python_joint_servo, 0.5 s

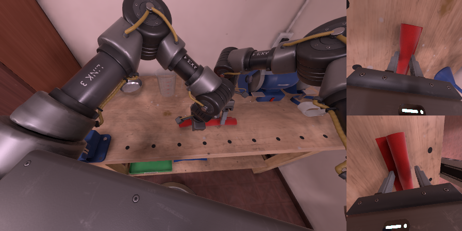R joints 107 0 -130 75 -71 44 50, 514 -128 914, -37 -12 -92, -88 -27 39, 54. L joints 109 -12 -117 108 -70 -6 134, 465 -1 904, 34 11 -93, 89 27 36, 28. Torso joints 705. Base. Camera 122 19 1393, 59 15 -80, 24 -97 0
right.servo_j([1.861, 0.008, -2.268, 1.312, -1.245, 0.775, 0.869])
right.gripper.move(0.054)
left.servo_j([1.911, -0.202, -2.041, 1.888, -1.220, -0.098, 2.346])
left.gripper.move(0.028)
torso.move(0.705)
base.move(0.000, 0.000, 0.000)

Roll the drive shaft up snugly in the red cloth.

right.servo_j([1.888, 0.332, -2.080, 2.025, -1.016, -0.197, 1.335])
right.gripper.move(0.043)
left.servo_j([1.801, -0.016, -2.037, 1.432, -1.076, 0.602, 1.781])
left.gripper.move(0.000)
